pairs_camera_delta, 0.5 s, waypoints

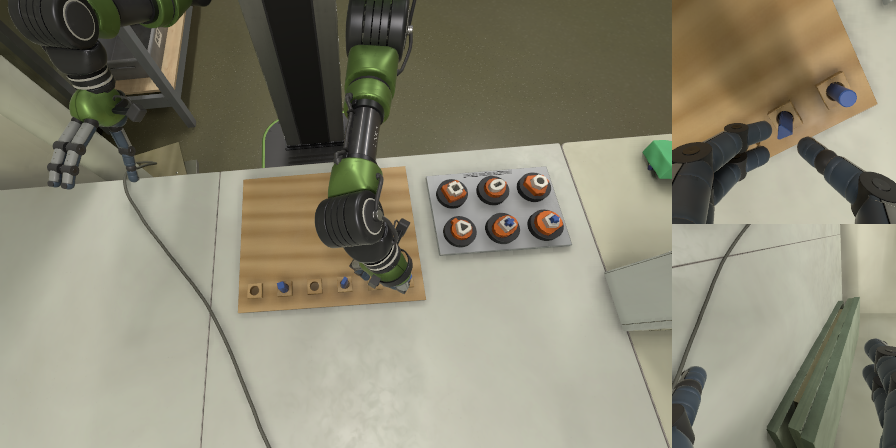R -408 -83 577, -12 97 20, -15 18 -97, 126, tips 0 -75 146, 12 74 147, -12 74 147. L 82 103 655, 1 33 95, 84 51 -19, 21, tips 0 20 146, 12 -19 147, -12 -19 146. Base. Camera 742, -6 -35 -93

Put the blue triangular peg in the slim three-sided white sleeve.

R: position x=+0 y=+0 z=+0 index index_x=+0 index_y=+0 index_z=+0 middle middle_x=+0 middle_y=+0 middle_z=+0 | L: position x=+3 y=+9 z=+24 rotation rx=+0.0 ry=-0.1 rz=+0.0 grip=-1 thumb thumb_x=+0 thumb_y=+0 thumb_z=+0 index index_x=+0 index_y=+0 index_z=+0 middle middle_x=+0 middle_y=+0 middle_z=+0 | base forward=+0 left=+0 turn_left=+0.0
